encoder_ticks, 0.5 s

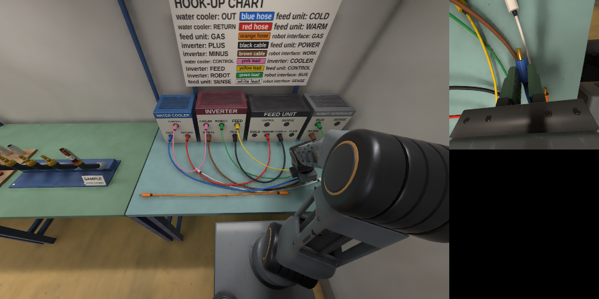R joints 22 0 141 -37 34 92, 326 -176 72, 5 -38 -92, -99 -11 0, 14. Torso joints 404. Base. Camera 17 164 628, 65 -2 -76, -3 -100 0
2299,2046,3648,1624,2432,3092,14,404,0,0,2048

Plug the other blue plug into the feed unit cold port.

2235,2019,3643,1664,2386,2879,0,405,0,0,2048
